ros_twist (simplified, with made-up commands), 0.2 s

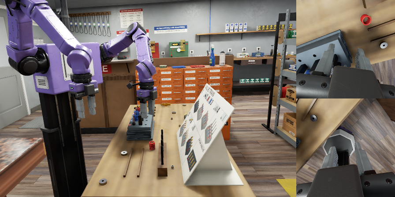R 436 -228 228, 0 0 -100, -10 -99 0, 38. L 533 42 158, -1 1 -100, -3 -100 0, 46. Base. Camera 1084 -742 474, -55 80 -25, 83 56 -5

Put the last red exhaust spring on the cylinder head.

right_twist: {linear: {x: 0.007, y: -0.029, z: -0.002}, angular: {x: 0.00, y: 0.00, z: 0.00}}
right_gripper: {position: 0.038}
left_twist: {linear: {x: 0.123, y: -0.120, z: -0.151}, angular: {x: -0.02, y: 0.01, z: 0.09}}
left_gripper: {position: 0.046}
cmd_vel: {linear: {x: 0.000, y: 0.000}, angular: {z: 0.00}}
